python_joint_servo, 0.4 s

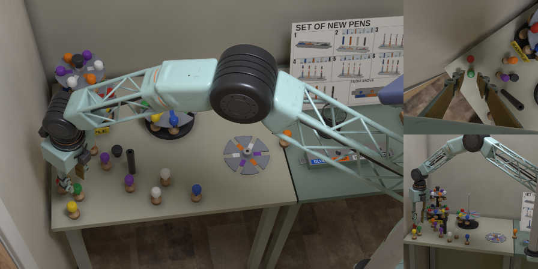R joints -69 58 67 -3 49 23, 406 944 898, 7 7 -100, 74 -68 0, 41. Torso joints 142. Camera -424 761 2296, 55 -12 -82, -15 -99 5
arm.servo_j([-1.203, 1.019, 1.174, -0.047, 0.857, 0.403])
arm.gripper.move(0.041)
torso.move(0.142)

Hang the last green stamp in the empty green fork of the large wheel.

arm.servo_j([-1.202, 1.039, 1.177, -0.047, 0.834, 0.404])
